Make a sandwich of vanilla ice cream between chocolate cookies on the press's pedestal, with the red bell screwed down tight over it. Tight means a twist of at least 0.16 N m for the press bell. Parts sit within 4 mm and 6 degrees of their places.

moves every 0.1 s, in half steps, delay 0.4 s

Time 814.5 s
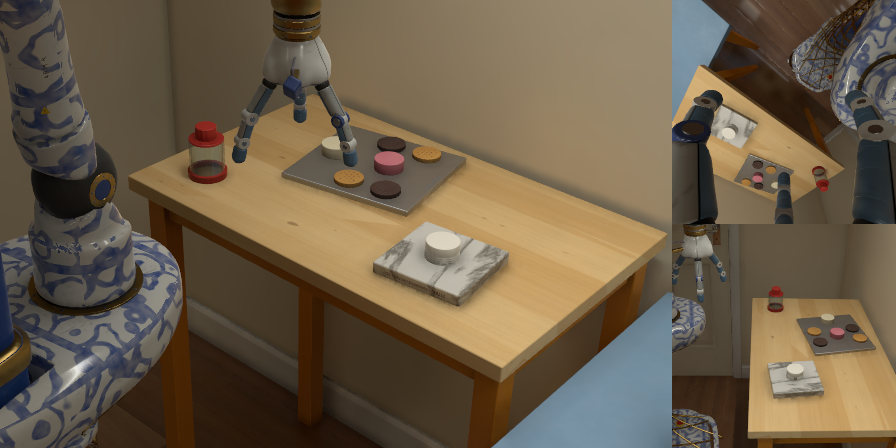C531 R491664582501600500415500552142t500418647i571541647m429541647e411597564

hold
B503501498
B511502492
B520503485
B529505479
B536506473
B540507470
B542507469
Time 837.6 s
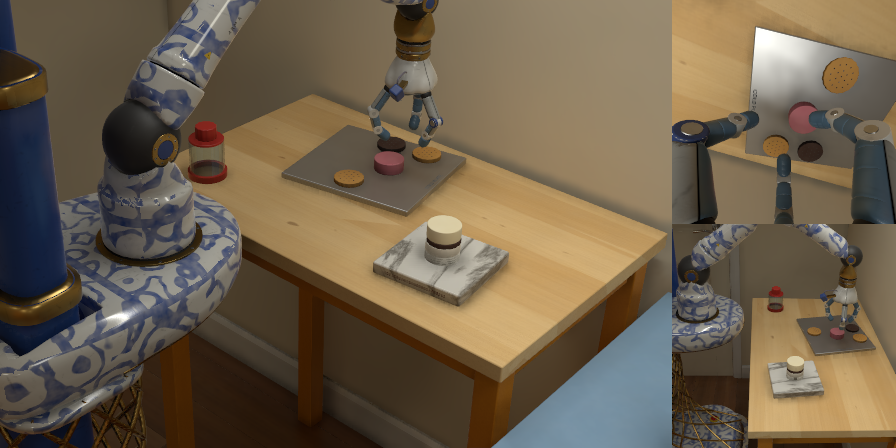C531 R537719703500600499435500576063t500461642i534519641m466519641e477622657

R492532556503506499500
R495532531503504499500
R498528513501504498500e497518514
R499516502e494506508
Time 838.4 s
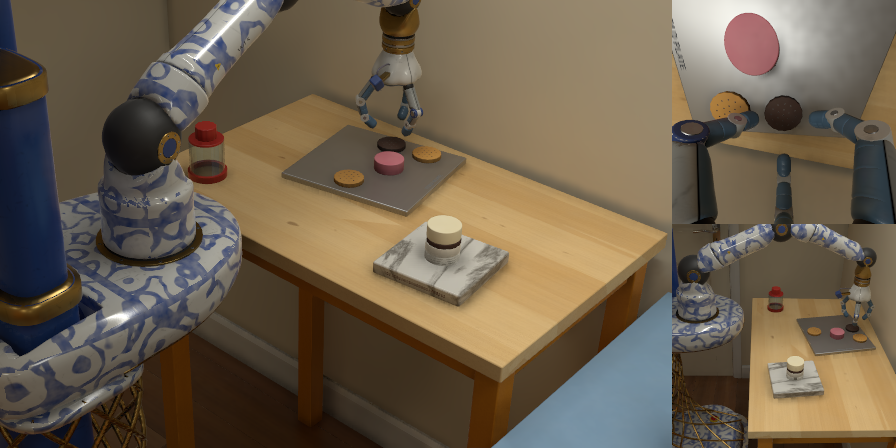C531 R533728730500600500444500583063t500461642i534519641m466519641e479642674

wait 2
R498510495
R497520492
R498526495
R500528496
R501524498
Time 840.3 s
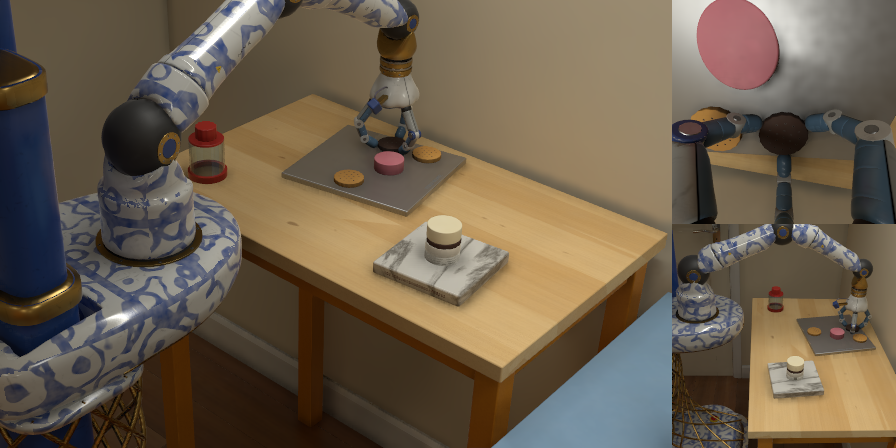C531 R532738729501600500444500583053t500465637i530517638m470517637e479645675

hold
R499490502
R499474502
R501450498
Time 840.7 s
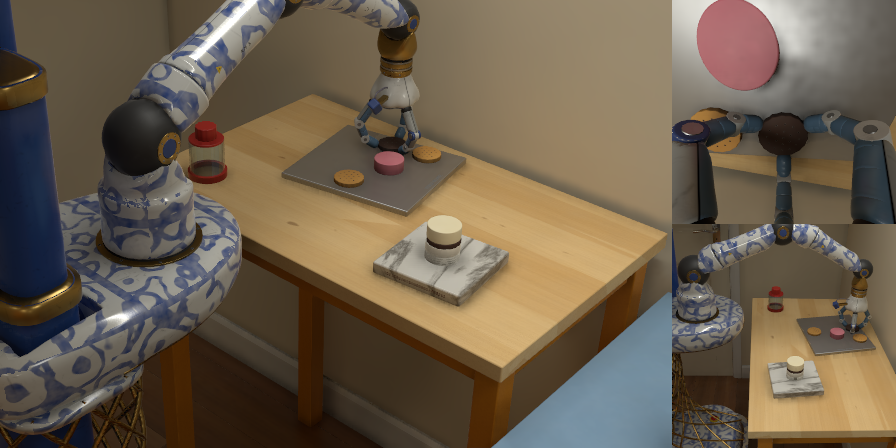C531 R532739729500600500444500583050t500466637i529516637m472516637e480645675

R503434495
R504422484500498500500
R506416467500496500500
R507430441500494500500
R513452421499492502500
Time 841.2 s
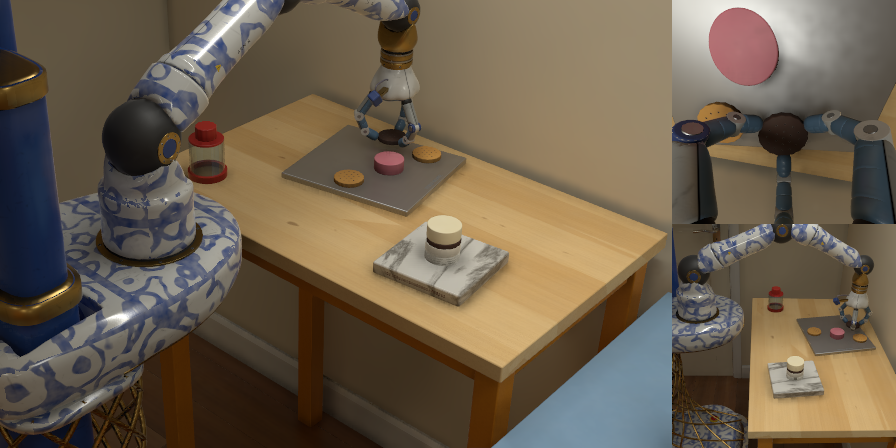C531 R532735729500600500444500583051t500466637i529516637m472516637e479642674

R516474407499490502500
R516492403499488502500e492454453
R515498400498486499500
R515500400498486499500
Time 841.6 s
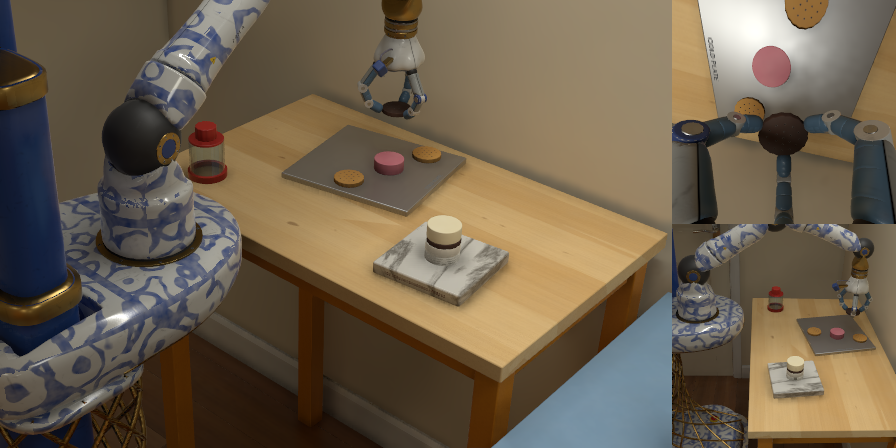C531 R533716721500600501442500582051t500466637i529516637m472516637e477631667

R515500400499488502500
R516500403499486502500
R516500403497486501500
R517500401497486501500
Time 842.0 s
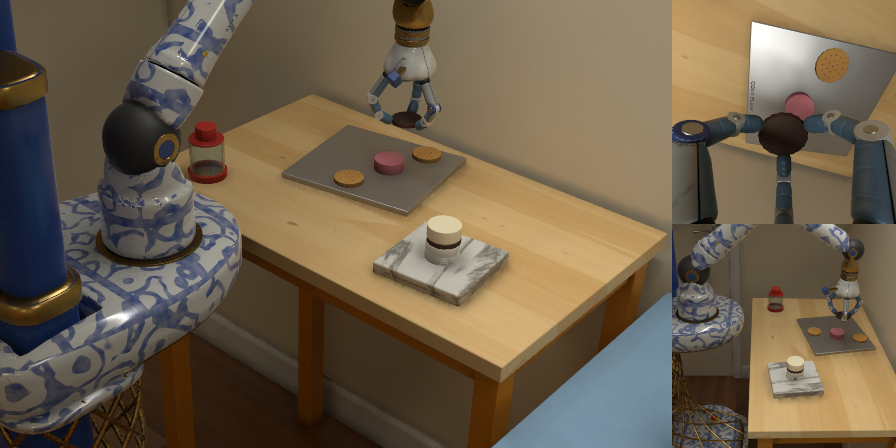C531 R537713700500600501435500576051t500466637i529516637m472516637e475619656

R517500401500486500500
R515500400500486500500
R517500401498486499500
R516500403497488501500
